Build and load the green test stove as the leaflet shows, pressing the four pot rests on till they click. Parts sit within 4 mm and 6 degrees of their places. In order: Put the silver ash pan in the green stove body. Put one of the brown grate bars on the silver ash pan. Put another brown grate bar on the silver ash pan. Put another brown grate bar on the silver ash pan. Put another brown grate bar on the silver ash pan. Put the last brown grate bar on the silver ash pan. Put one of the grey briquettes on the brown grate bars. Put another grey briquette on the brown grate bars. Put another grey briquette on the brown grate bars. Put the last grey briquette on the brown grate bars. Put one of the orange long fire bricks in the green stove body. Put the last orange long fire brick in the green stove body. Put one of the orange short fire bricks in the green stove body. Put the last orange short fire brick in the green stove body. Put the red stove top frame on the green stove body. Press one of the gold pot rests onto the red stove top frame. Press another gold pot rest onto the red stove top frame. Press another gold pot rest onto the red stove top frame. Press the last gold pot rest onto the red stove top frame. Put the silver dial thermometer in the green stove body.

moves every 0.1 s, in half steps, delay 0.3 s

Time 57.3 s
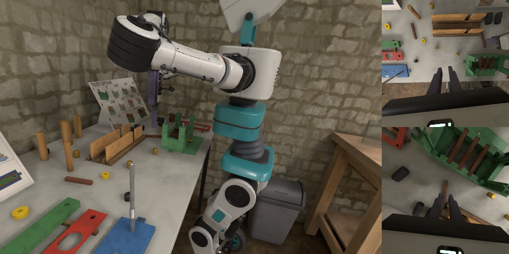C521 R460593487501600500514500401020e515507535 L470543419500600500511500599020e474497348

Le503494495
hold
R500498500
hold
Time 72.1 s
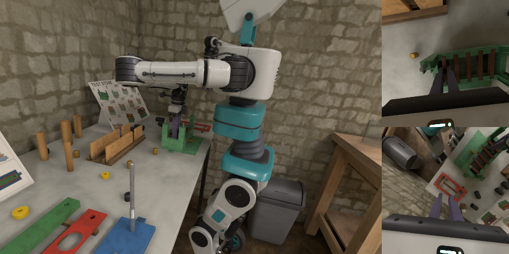C521 R527543539500600500404500471020e590487579 L491596463500600500523500597011e456515398

L500500500500500500510
L500500500500500500509
hold
hold
hold
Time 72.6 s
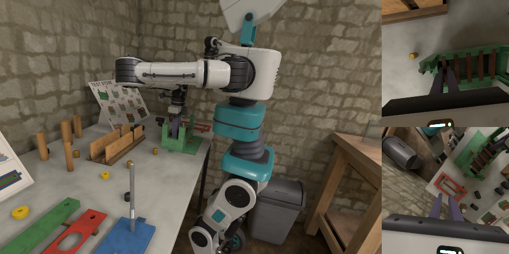C521 R527543539500600500404500471020e590487579 L491596463500600500524500597011e457515398

hold
R477512505500506500500e486488498 L500476500
R451526511500510500500 L500448500
R430540518500514500500 L498426498
R416548522500518500500 L497414492500504500500
R408550523500518502500 L488414475498516500500
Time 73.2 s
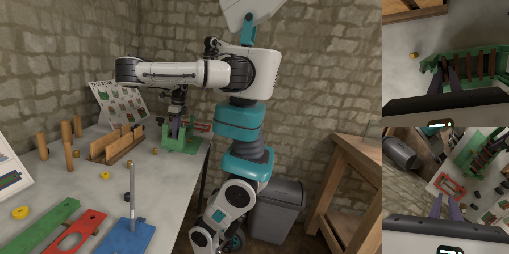C521 R527543539500600500404500472020e589486579 L491596463500600500524500597020e456514398

R406552521500518502500e426500488 L482424460498528498500
R406552521502520502500e425502484 L477438451500534498500
R406550523502520502500e423510481 L477450449500536500500
R404550524500518502500e424516478 L477460449498534500500
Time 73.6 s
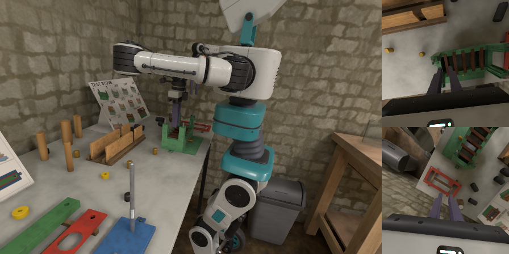C521 R511552543501600500401501483020e575485578 L490579462499600501526500596020e456505394

R404552524500518502500 L475464449498534500500
R406552523501520504500 L475464449500536500500
R406552523501520504500 L476464447500536500500
R408554523500518502500 L476464447498536500500
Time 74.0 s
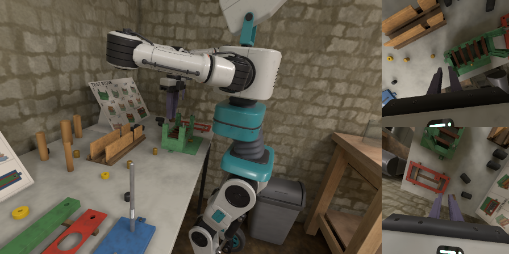C521 R488565549501600500400501499020e557487573 L485565450500600500553500585020e458500380

R414560520502516502500 L475464449498536500500
R437570515502512502500 L475466449498536500500
R463574509501508504540 L477466449498534500500
R483564506501504504540 L477464449498534500500
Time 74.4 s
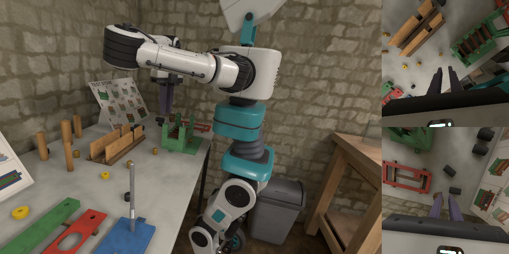C521 R467577554501600499401501514020e539495565 L479556438500600500574500567020e463499365

R494550503500500502540 L477464449500534500500
R500528500500500502540 L479470454500530498500
R500508500502500502540 L483476466498524500500
R500498502502500500522 L492486483498514500500
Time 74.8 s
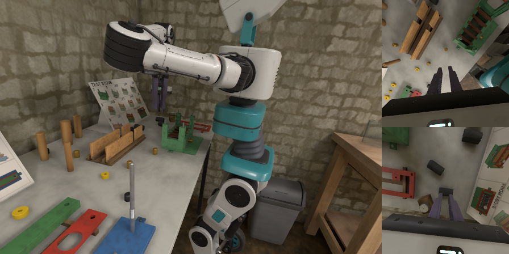C521 R458592556501600500402501521020e530505559 L474549427499600500589500545020e469499354

hold
hold
L500502500
hold
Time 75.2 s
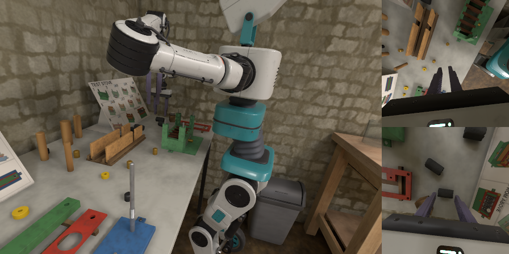C521 R458596556500600501402500520066e530507558 L470543419500600500596500529020e473499348

hold
R498524498
R497546496498498500500
R500550498
